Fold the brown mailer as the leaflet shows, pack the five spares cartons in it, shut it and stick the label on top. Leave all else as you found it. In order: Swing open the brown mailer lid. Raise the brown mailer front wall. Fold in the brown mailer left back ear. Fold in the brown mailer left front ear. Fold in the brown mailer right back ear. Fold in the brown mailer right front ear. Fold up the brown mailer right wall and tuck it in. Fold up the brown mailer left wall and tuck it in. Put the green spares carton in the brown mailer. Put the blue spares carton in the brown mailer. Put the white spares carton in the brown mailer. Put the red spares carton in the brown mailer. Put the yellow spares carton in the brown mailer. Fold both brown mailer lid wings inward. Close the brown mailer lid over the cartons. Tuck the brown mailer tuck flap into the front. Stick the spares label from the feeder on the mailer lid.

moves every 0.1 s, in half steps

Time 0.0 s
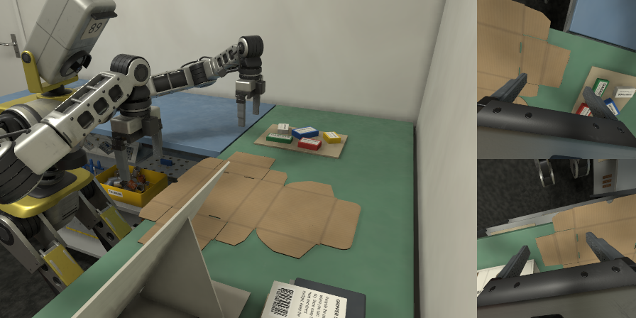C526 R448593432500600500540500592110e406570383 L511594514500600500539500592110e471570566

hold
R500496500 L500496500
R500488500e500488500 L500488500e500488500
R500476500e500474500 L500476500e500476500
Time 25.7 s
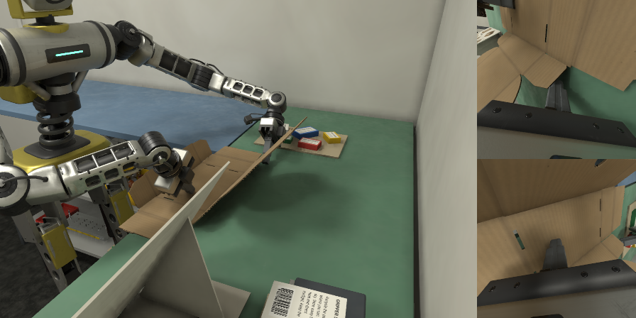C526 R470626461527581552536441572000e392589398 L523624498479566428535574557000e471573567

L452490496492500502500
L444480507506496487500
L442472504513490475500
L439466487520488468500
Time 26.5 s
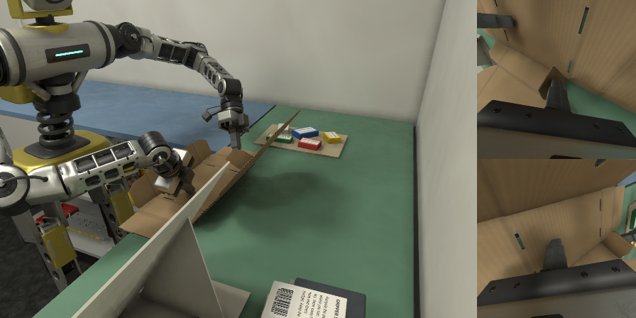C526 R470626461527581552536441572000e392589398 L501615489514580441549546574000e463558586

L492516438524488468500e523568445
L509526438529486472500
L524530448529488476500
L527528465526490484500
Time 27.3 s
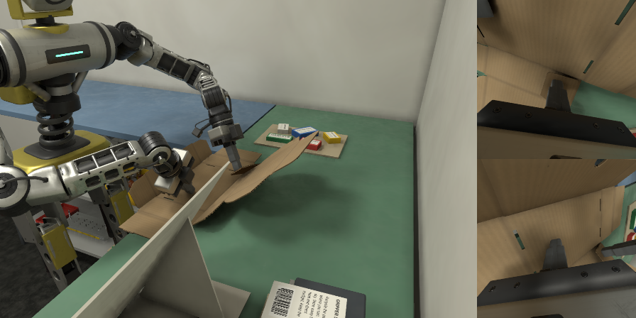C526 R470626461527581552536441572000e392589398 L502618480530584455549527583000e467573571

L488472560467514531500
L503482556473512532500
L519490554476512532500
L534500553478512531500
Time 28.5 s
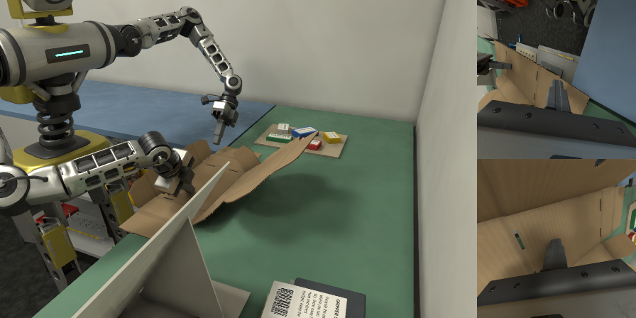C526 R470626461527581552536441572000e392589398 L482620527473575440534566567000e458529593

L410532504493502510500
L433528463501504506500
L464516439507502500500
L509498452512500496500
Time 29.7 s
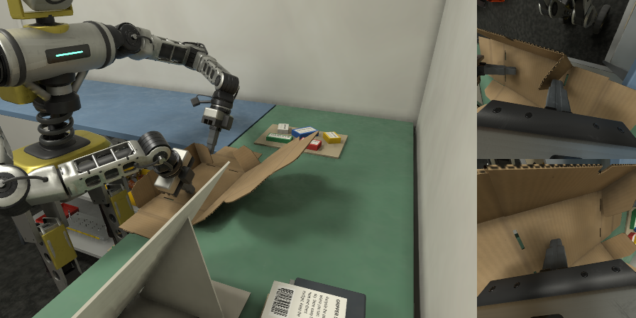C526 R470626461527581552536441572000e392589398 L480616500475589461539546580000e463558586

L449514458525504505500
L447518475522504500500
L454520490518502498500
L471514497
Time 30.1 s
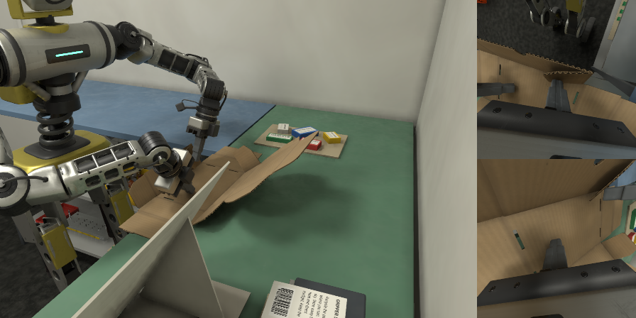C526 R470626461527581552536441572000e392589398 L470619494474594477540532586000e466569576

L493506500
L527492507491500503500
L557480513479498502500
L564480530471496500500
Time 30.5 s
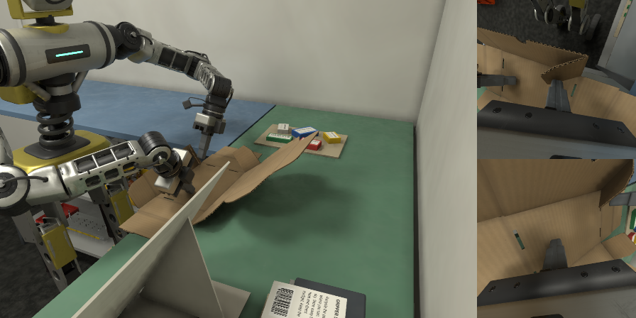C526 R470626461527581552536441572000e392589398 L476617496473591469539540583000e465566579

L555488550471494497500
L538498565473496496500
L522504571479496502500
L518480566482478522500
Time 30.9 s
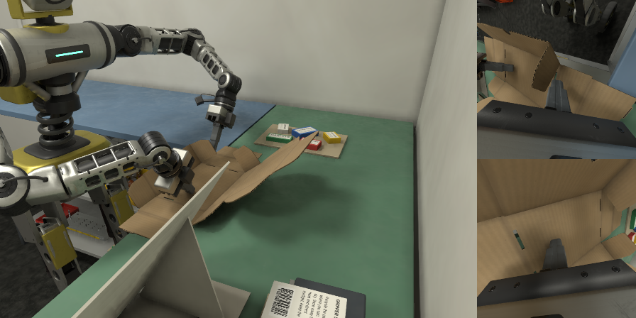C526 R470626461527581552536441572000e392589398 L482616510474584452534555576000e460546591

L521444554484458545500
L525424544485448557500
L526422540485450557500
L519446525490466539500
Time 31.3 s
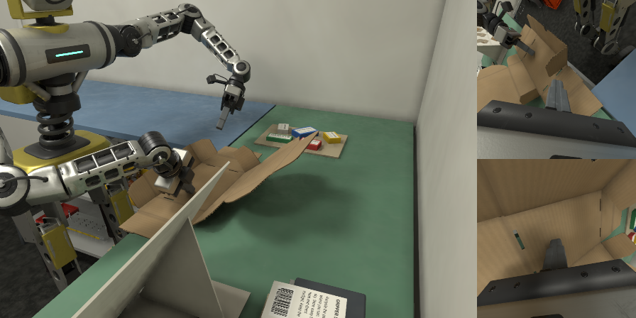C526 R470626461527581552536441572000e392589398 L488601520467567433484566573000e458526592

hold
L498498499498498506500
hold
hold
hold
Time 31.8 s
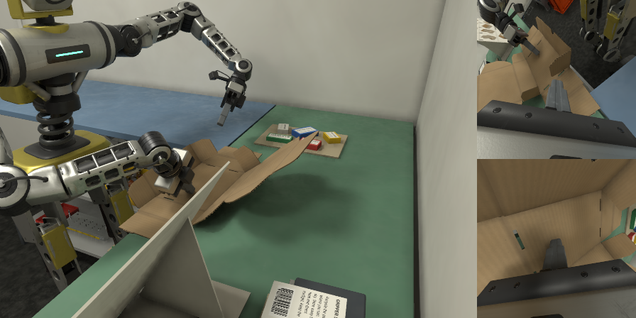C526 R470626461527581552536441572000e392589398 L488600520466564431480566572000e457525592

hold
hold
L498502499
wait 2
L503502499
hold
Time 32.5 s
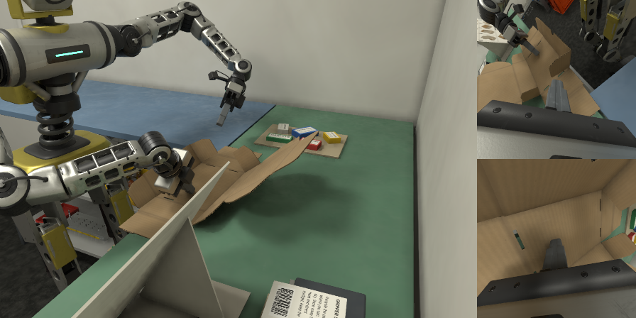C526 R470626461527581552536441572000e392589398 L488600520466564431480566572000e457525592

L506500487501494516540
L517498461502480550540
L528498439503468577540e519668486
L533498431505462588540e519670465
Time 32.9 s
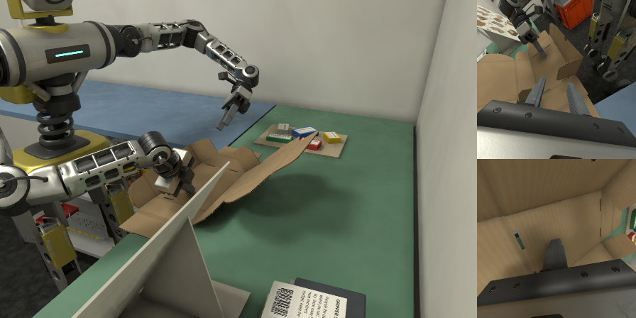C526 R470626461527581552536441572000e392589398 L490600514459556428458558569042e460544591

L533494423505464591540e527630443
L535494422507464592539e525594439
L532500422503466587500
L520516419492474575500e504586437
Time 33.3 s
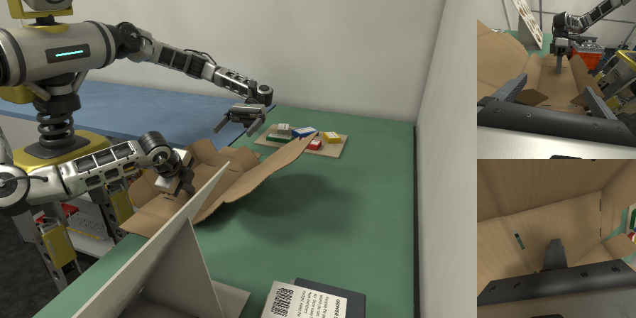C526 R470626461527581552536441572000e392589398 L498598496452524416414506551110e465567579

L507528427486482559500e490592437
L497534454493490539500e484570453
L490530486499496519500e480542479
L475518507499498502500e473520511
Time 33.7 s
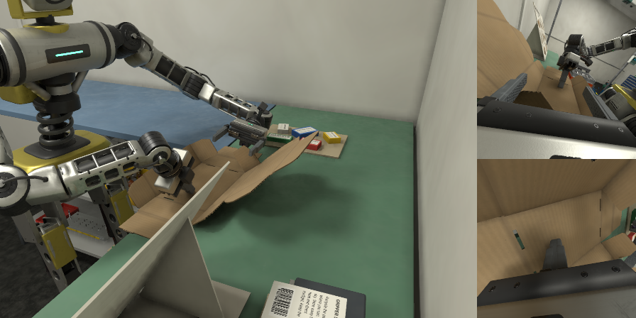C526 R470626461527581552536441572000e392589398 L498604486455503411412482544110e462582569

L460512519498500496500
L452514523
L454516524507500507500e465498537
L454520524510500517500e465500534
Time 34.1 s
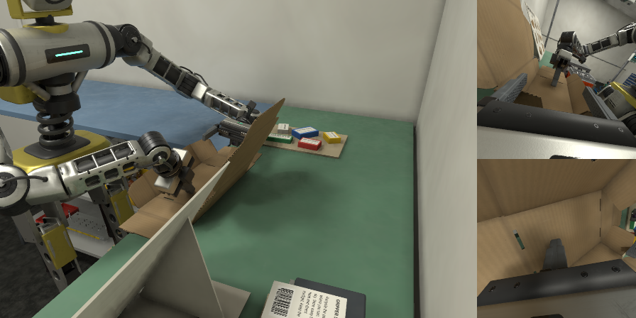C526 R470626461527581552536441572000e392589398 L490604489455503411411486544110e455582576

L462522520e473498525
L480526511499502497500
L502524501494500481500
L522520489490500476500
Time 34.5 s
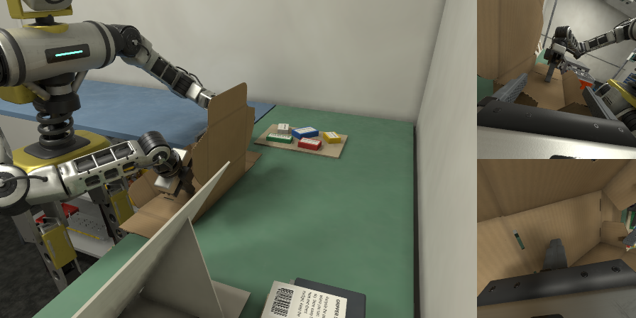C526 R470626461527581552536441572000e392589398 L484606493456502410411489544110e451583579

L530518484493500478500
L518520491
hold
L499522502501500498500
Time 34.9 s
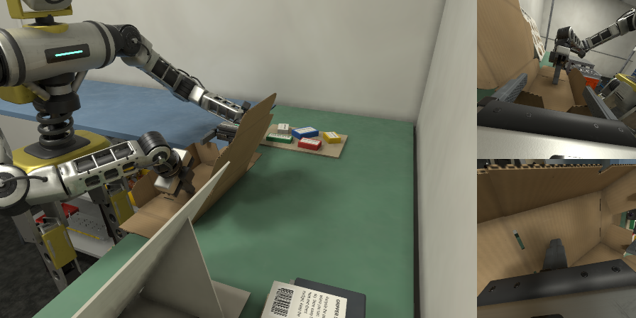C526 R470626461527581552536441572000e392589398 L488606490456502410410499544109e453585575

hold
hold
L497522501504500498482
L496524495502500497500
